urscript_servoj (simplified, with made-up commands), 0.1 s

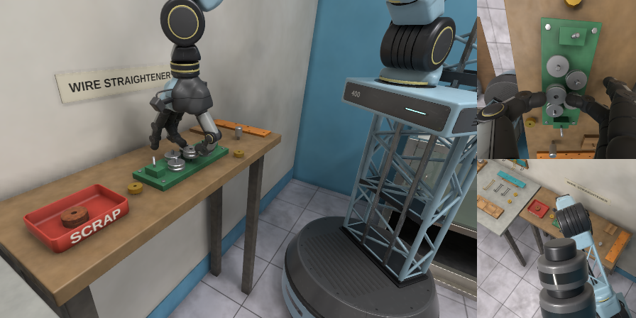R joints -12 39 -14 106 7 39 46, 701 0 51, -3 -8 -100, 64 -77 4, 31, tips 0 -29 158, 30 95 177, 0 26 161, -30 98 175. Torso joints 484. Camera 785 585 307, -31 -85 -43, -95 32 4
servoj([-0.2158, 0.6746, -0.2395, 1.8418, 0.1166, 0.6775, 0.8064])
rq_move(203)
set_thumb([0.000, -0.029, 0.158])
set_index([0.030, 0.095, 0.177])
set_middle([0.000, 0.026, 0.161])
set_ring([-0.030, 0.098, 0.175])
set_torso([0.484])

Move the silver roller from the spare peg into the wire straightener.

servoj([-0.2146, 0.6820, -0.2377, 1.8426, 0.1186, 0.6688, 0.8056])
rq_move(227)
set_thumb([0.000, -0.022, 0.155])
set_index([0.030, 0.094, 0.177])
set_middle([0.000, 0.013, 0.155])
set_ring([-0.030, 0.098, 0.176])
